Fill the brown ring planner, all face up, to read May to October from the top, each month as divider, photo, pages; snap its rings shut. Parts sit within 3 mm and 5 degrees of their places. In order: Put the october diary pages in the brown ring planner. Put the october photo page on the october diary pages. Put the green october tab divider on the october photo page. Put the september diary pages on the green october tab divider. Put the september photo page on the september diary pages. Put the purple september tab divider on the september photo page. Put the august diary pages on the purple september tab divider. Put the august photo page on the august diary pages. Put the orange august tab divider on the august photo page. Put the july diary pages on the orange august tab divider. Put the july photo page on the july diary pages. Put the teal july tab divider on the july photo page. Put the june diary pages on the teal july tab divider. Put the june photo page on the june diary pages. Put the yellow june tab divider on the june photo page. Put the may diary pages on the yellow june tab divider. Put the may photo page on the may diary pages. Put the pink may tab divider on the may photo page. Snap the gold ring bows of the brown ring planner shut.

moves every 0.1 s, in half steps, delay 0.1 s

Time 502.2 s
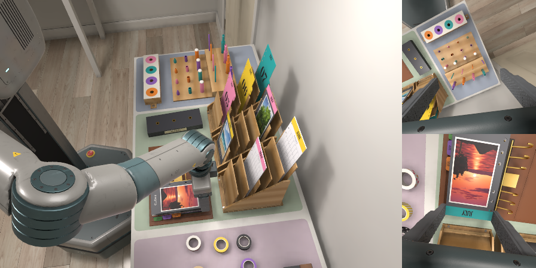C555 R491722344502600502490498599094e436610293 L485627493501600500519499598128e431581556

hold
R498508499
R498502499
hold
hold
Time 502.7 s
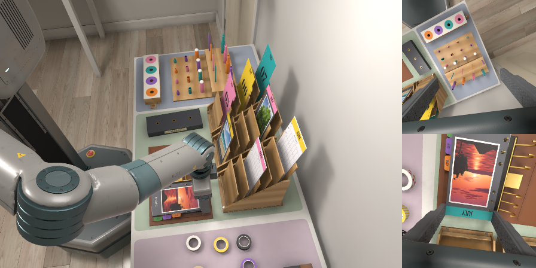C555 R491724344503600502490498599094e436611293 L485627494501600500519499598128e431581556

hold
R498502499502498499516
hold
hold
hold
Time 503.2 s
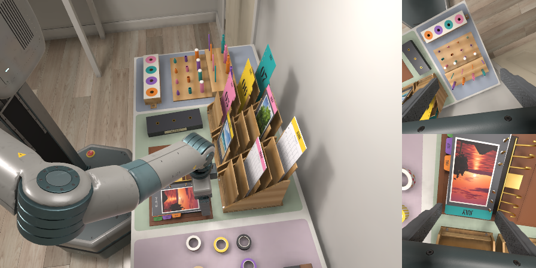C555 R491725344502600502489498599110e436612293 L485627494500600500519499598128e431581556

R498490501501500498500
R503452510502502485500
R510412522502502470500e484438469
R517380541504500460500e484422471
R519374557505500457500e486426479
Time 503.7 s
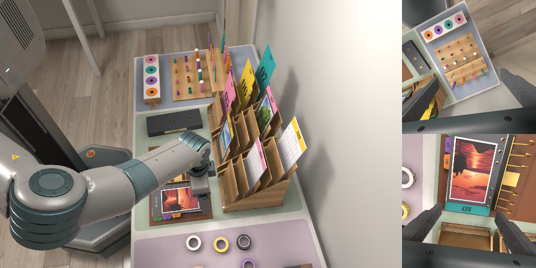C555 R492717346512599503489498599110e434604289 L485627493500600500519499598128e431582556

R523376570505500455500e494442493
R525382580505500455500e501456504
R529388587505500455500e511468518
R533390593505500455500e517478524
R534394598507500455500e524488535
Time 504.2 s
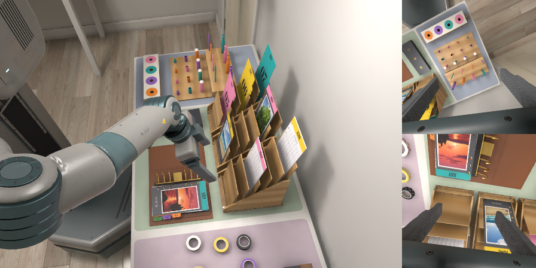C555 R498692361543590506489499599110e434594290 L485627494500600500519499598128e431581556

R537398602507500455500e531494548
R542402603507500455500e536500557
R544404604505500455500e541504570
R547410606504500453500e543512576
R552414608506502453500e545514583
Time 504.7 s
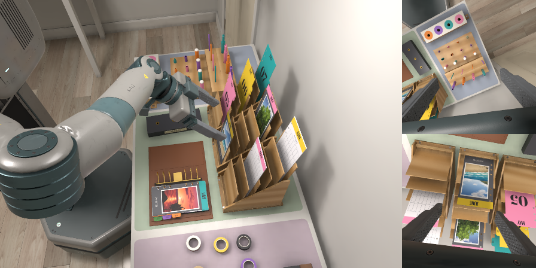C555 R507672382569572508489499599110e441593301 L485627494500600500519499598128e431581556

R558420609506502453500e543520592
R564426609506500453500e542524596
R570438608504500453500e537536602
R582446605504500453500e535542602
R592466598504500453500e530556606 Le503498497
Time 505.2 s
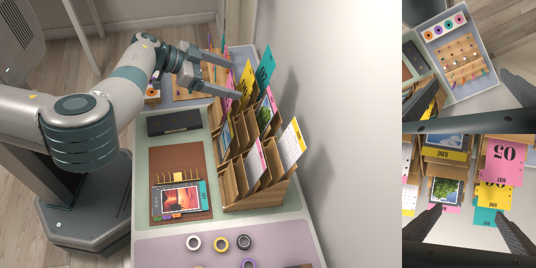C555 R520656405589545510489500599110e450598322 L485627494501600500519499598128e431582556

R599480585505500455500e523564603
R596502564503500466500e515564589
R584516544503500479500e510554568 Le503502497
R566522524501500489500e504540547
R546522510e502530531
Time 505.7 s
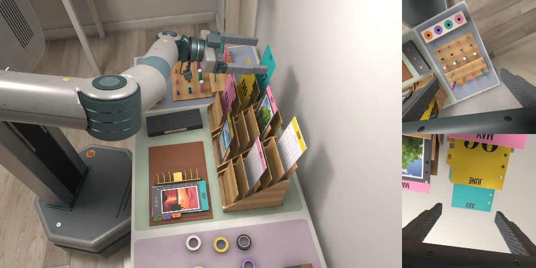C555 R540655421597522510490500599110e453609339 L485627494500600500519499598128e431581556

R527514501e500518516
Re501508510
hold
hold
hold
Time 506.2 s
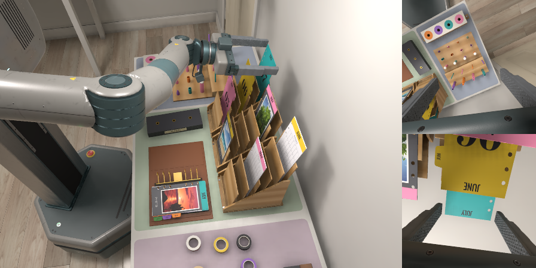C555 R545657422597521510490500599110e453610341 L485627494500600500519499598128e431581556

hold
R497498497500500500482
hold
hold
hold
R502472499500500500497
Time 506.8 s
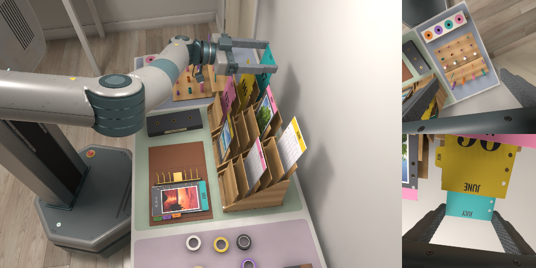C555 R545657422597521510489500599095e453610340 L485627494500600500519499598128e431581556

R508428500e501456496
R515386500e503428495 Le504504499
R518360499e501412498
R515362496500500506500e496400493
R511364487498500517500e491388488
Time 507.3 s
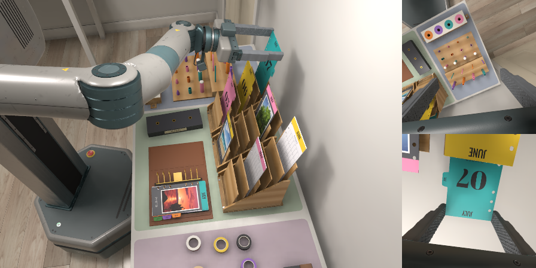C555 R548640422597521510490500599094e453597339 L485627493501600500519499598128e431581556

R493388465497500528500e481382468
R469424432497500534500e473396439
R448472406497500536500e469426413
R436518393496500538500e468456403
R430554392496500538500e471482408
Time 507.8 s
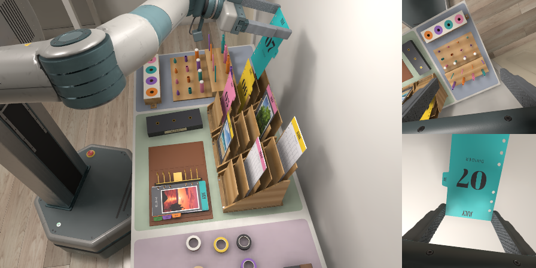C555 R544623411591540510490500599094e448577326 L485627494501600500519500598128e431581555

R429574397496500538500e471492413
R431586403496500538500e473502420
R432592406496500538500e472506425
R430596409496500538500
R431598411496500538500
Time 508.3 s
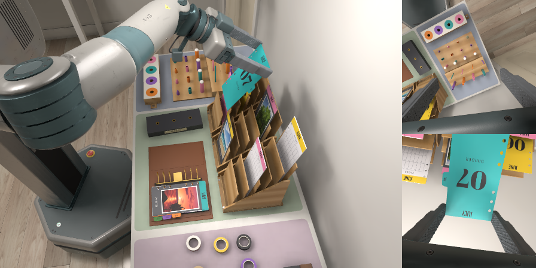C555 R530639391577564508489500599094e442576309 L485627494500600500519500598128e431581556

R431600413496500538500
R434602416496500538500e478524448
R435604418496502538500e482528457
R435604420496502538500e483528461
R434606422496502538500e487536466
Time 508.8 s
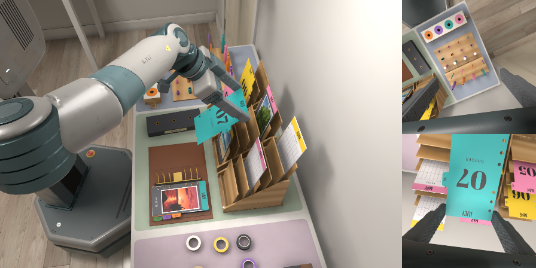C555 R517660373557582506490500599094e437582297 L485627493500600500519500598128e431581556

R434608424496500538500e487540468
R437608426496500538500e488544470
R439608427496500538500e492548477
R440610431496500538500e496550485
R441612435495500536500
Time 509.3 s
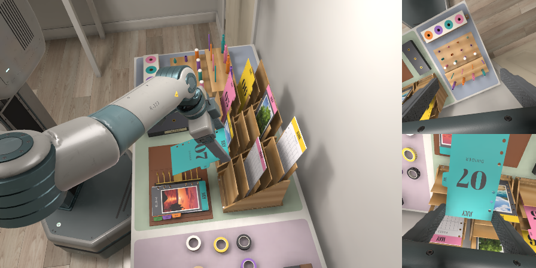C555 R504683358533594504490500599094e435590291 L485627493500600500519499598128e431581556

R444616438495500536500
R445618442495500536500
R454614450497500534500
R461602461498500530500e511566518
R474582474497502521500e512550522
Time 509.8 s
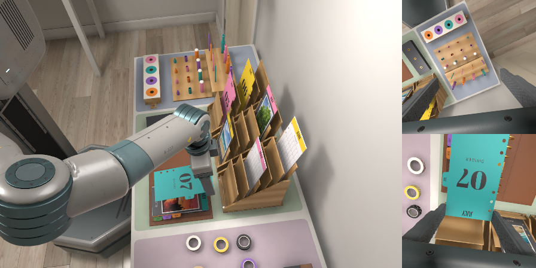C555 R494707346507600501490500599094e435604291 L485627493501600500519499598128e431581556

R483562484
R492542492499500504500
hold
hold
hold
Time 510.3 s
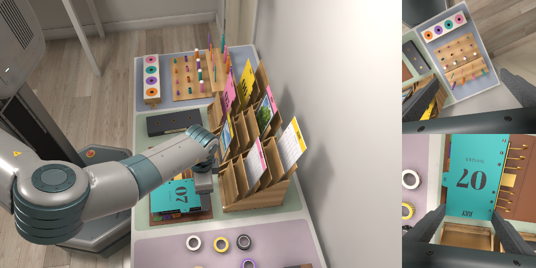C555 R491718343499600500490500600094e436609293 L485627494500600500519499598128e430581556

R498498499
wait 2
R496504499499502498500
R496510499499502496500
R496518499499502496500
R496520499
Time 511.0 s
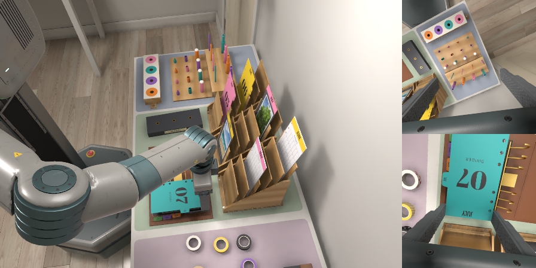C555 R491720343501600499491501600094e436610293 L485627494500600500519499598128e430581556

R496524499
R498526499
R498520499
hold
hold
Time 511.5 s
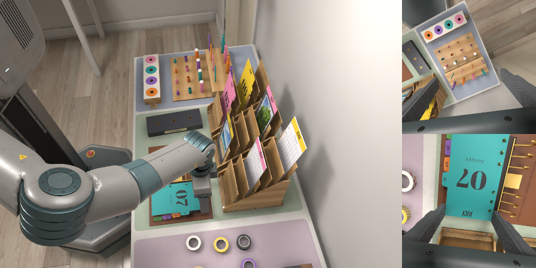C555 R491724344501600500491500600094e436613293 L485627494501600500519499598128e431581556

hold
hold
R498502499500500500516
hold
hold
hold
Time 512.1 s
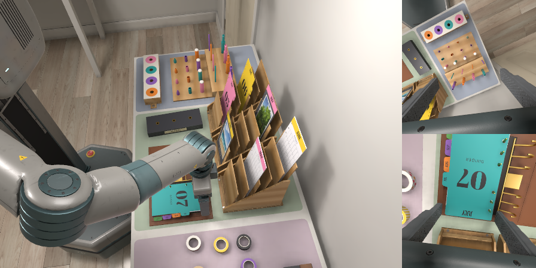C555 R491725344501600500491500600110e436614293 L485627493500600500519499598128e431581556

R502476499499500490500
R508438500502500475500
R516402500504500460500e470432448
R523382502506500453500
R528376503506500451500
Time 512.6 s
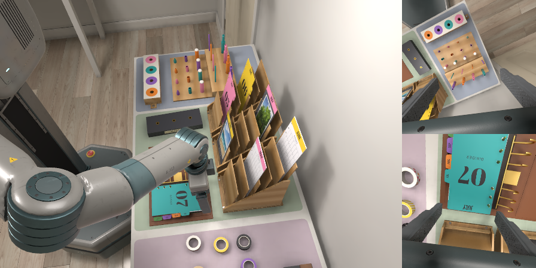C555 R493715344516599501491501600110e432605286 L485627494500600500519500598128e431582556

R533376506506500451500
R539376506506498451500
R545378507506498451500e463470460
R550378508506498451500e469476469
R556378510506500451500
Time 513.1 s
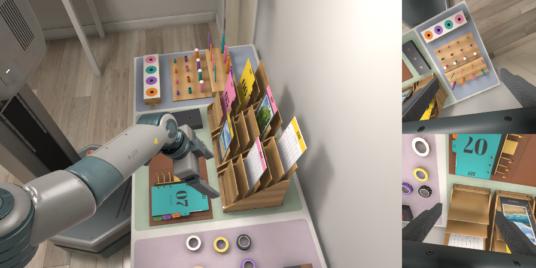C555 R501690345549587504490501600110e423596276 L485627493500600500519500598128e431581556

R561382511506500451500
R567386509506500451500
R575392509505500449500e491518490
R584398511505498449500e499522498
R595410514505498449500e512536507
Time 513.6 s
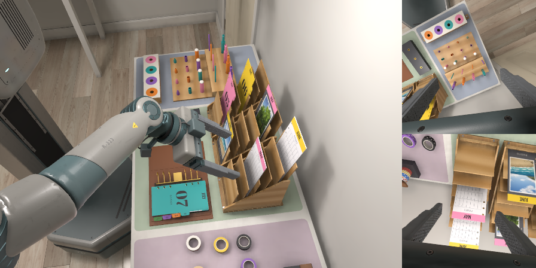C555 R515666347576565507490500600110e420597274 L485627493500600500519499598128e431581556

R605424513505498449500e519550518 Le503498497
R611446514507500448500e526570526
R618466514507500448500
R611488514507500455500
R598508511503500464500
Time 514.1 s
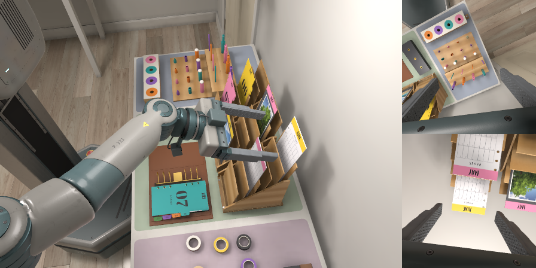C555 R538653350593534510489500599110e425611279 L485627493501600500519499598128e431581556

R577518509502500477500e529574548
R557522505e522546538
R536518503500500494500e518526528
R518510499e511514518
Re507508511
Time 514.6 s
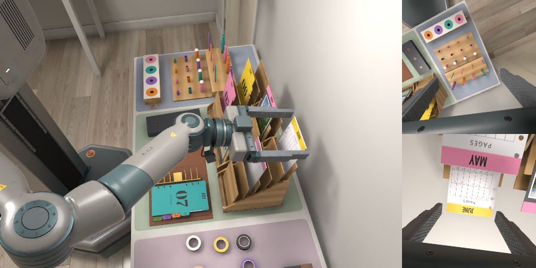C555 R552657352597521510489500599110e429620286 L485627494501600500519499598128e430581556

hold
hold
hold
R498498499500500500482
hold
hold
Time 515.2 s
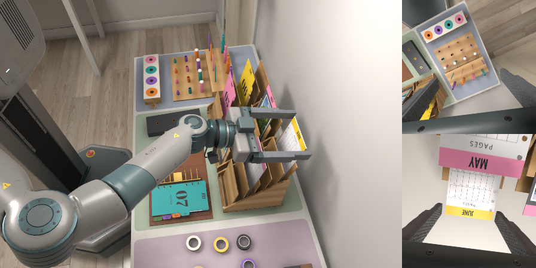C555 R553657352597521510489500599094e430621286 L485627494500600500519499598128e430581556

hold
R498492499
R504452499500500500497
R511408501e513434501
R517370502e515408502
R515360500501500502500e513390503
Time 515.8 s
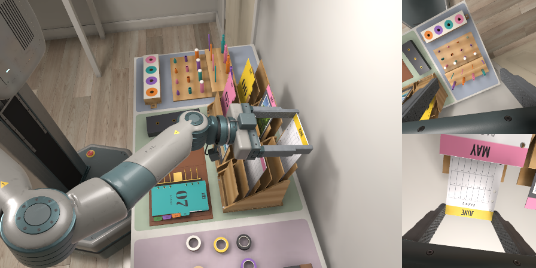C555 R554649352597521510489500599094e431613286 L485627493500600501519499598128e430581556

R496374499498500517500
R467404494498500532500
R431466489495500543500
R405530484494500547500e473406482
R392582483494500549500e475442484
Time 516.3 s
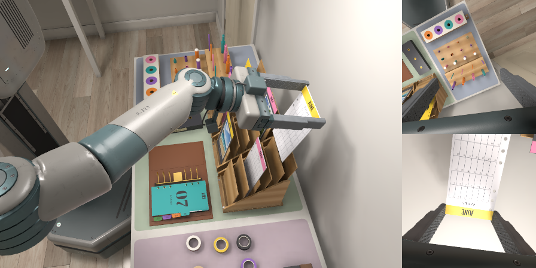C555 R550629352593537510490500599094e429587284 L485627494500600500519500598128e430581556

R394606483495500551500e480460489
R398618484495500551500e488474493
R401622485495500551500e496484499
R403622486494500549500e501492502
R405622486494500549500e506500507
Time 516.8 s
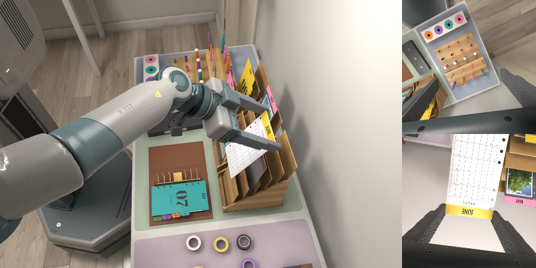C555 R529651348574566508490500599094e425581281 L485627493500600500519499598128e430581556

R408624487495500551500e514506515
R410626487495500551500e519516518
R412626488495502551500e525524522
R414626488494500549500e527534524
R418626489494500549500e530542527
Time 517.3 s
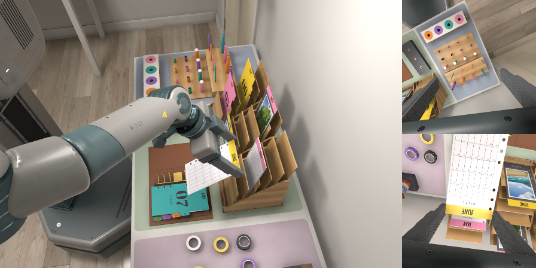C555 R510678346547588505490500599094e428584284 L485627493501600500519499598128e430581556

R421626490496500549500e533552531
R427628488496500549500e536566536
R431626489496502549500e538572542
R444616492495500543500
R457600495495500536500
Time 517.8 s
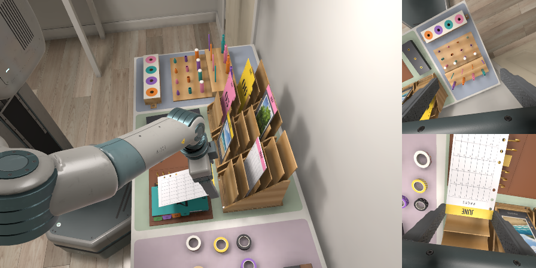C555 R495705344513599502490500600094e435597291 L485627493501600500519499598128e430581556

R472576497498500523500
R485554498
R491530496
hold
R498502499
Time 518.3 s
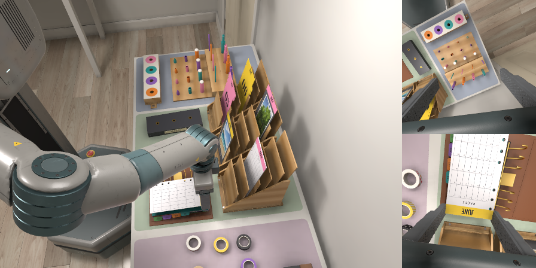C555 R491718344500600500490499600094e438605294 L485627493500600500519499598128e430581556

hold
hold
hold
R499500498499500502500
R499502498498500507500
R502504499499500511500
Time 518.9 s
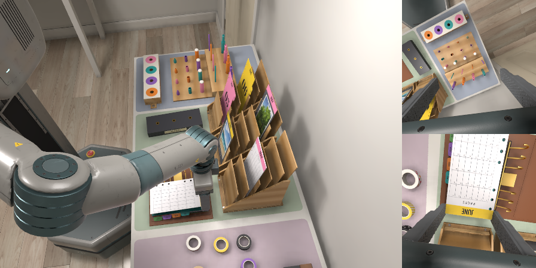C555 R491719343499600500490500600094e438606295 L485627494500600500519499598128e430581556

R502506499499500511500
R500506500
R498508501
R498510499
R498516499
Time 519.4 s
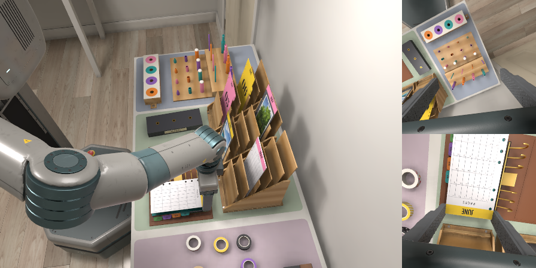C555 R492720344494600499490500600094e440608298 L485627494500600500519499598128e430581556

R498520499
R498520499
R498514499
R499506498500500500500
R498502499
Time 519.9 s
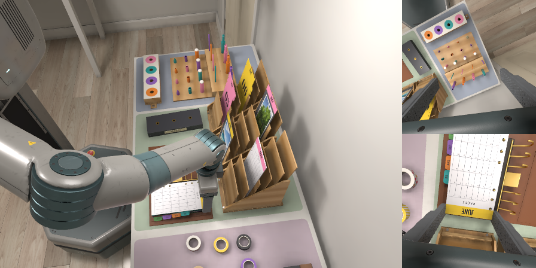C555 R492724344494600499490500600094e440611299 L485627494501600500519499598128e430581556

hold
hold
R498502499502500499516
hold
hold
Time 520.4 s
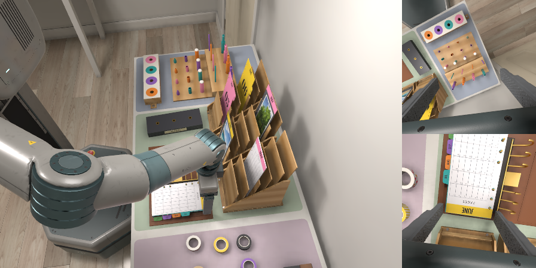C555 R492724344494600499490500599110e440611299 L485627494500600500519499598128e431581556

hold
R498492499499500498500e503492505
R501470502500500485500e494466487
R505444505502500470500
R505426509506500459500
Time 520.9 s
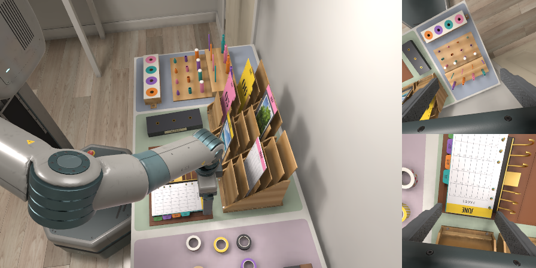C555 R492721344500600499490501600110e439606297 L485627494500600500519500598128e430581556

R500418516507500455500
R496418524506500453500
R494418531506500453500
R493422537506500453500
R494422541506498453500
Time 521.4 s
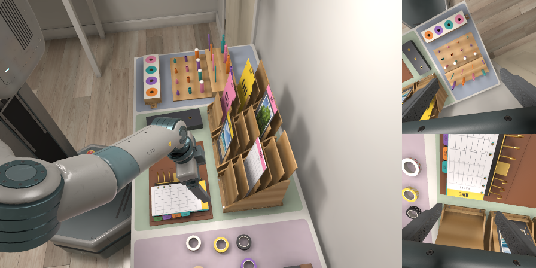C555 R492704349533594503490500600110e431596286 L485627494500600500519500598128e430581556

R493426545506498453500e478506473
R492426550506500453500
R494430553506500453500
R495432559506500453500
R500438564506500453500
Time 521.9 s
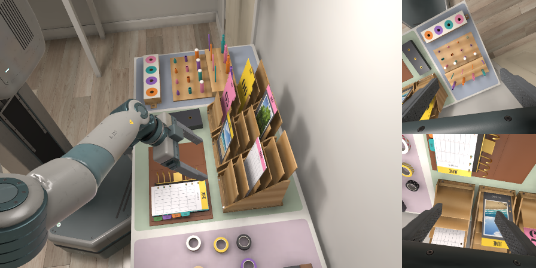C555 R491690359562578506490500599110e428600282 L485627493500600500519499598128e431581556

R506444569506500453500e522558529
R517454572506500453500e533560545
R528464573506500451500e535570553
R541480568506500451500e531582556
R551494561506500451500e528584557
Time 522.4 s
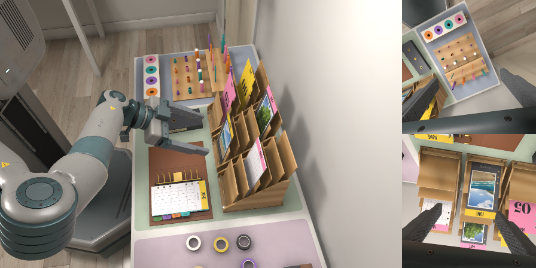C555 R495681374584553509490500599110e434613290 L485627494501600500519499598128e431581556

R560508548506500453500
R564516537504500453500
R562520525504498460500
R556522516502498468500e503560534
R548522510503498481500e503540528
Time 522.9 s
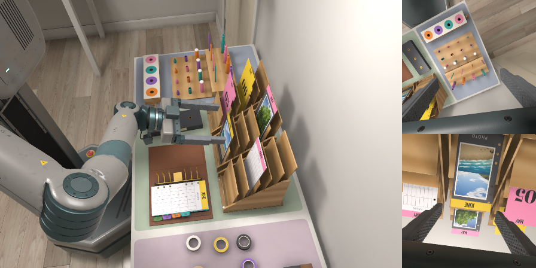C555 R509684382596525510489500599110e436629300 L485627494500600500519499598128e431581556

R539520506501500489500e506522523
R523514502
hold
hold
hold
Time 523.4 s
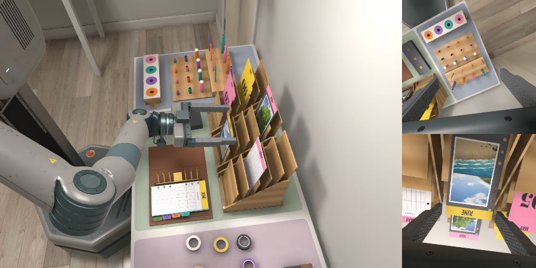C555 R514687383597520511489500599110e437632303 L485627494501600500519499598128e431581556

R499498498500500500482
R499498498
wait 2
R499490498
R504452499e507468494
R510410497499500502497e513432486
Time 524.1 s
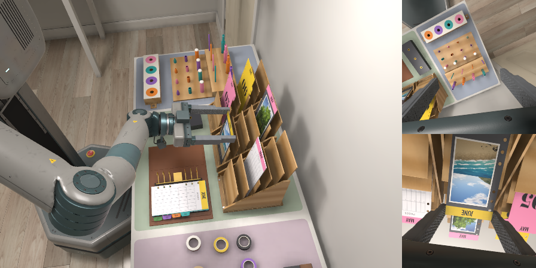C555 R514687383597521510489500599094e437631302 L485627494500600500519499598128e431581556

R508394492498500515500e512402474
R501410481496500530500e508382469
R487444460497500542500e492386455
R474476441496500547500e480394447
R464506427496500549500e471408444
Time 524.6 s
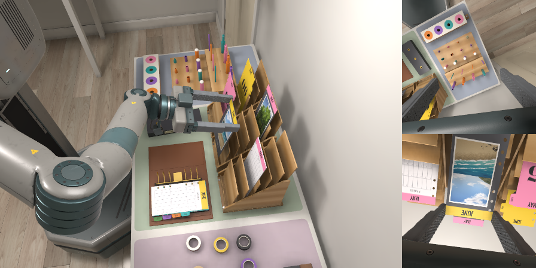C555 R515670379593537510489500599094e437610295 L485627494500600500519500598128e431581556

R459528424496500549500
R458544426494500549500
R459552430494500549500
R460558434494500549500e483444482
R461564438494500549500
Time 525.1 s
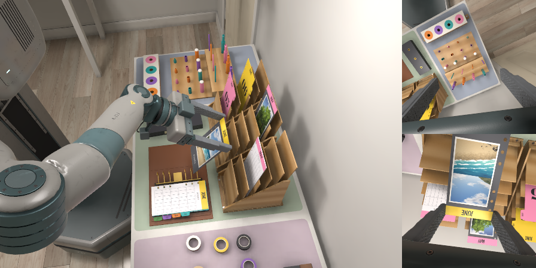C555 R507678364574566508489500599094e431596286 L485627493501600500519499598128e431581556

R459566440494500549500
R460570442494500549500
R461572446494502549500
R464572450494502549500e509508510
R463576456494502549500
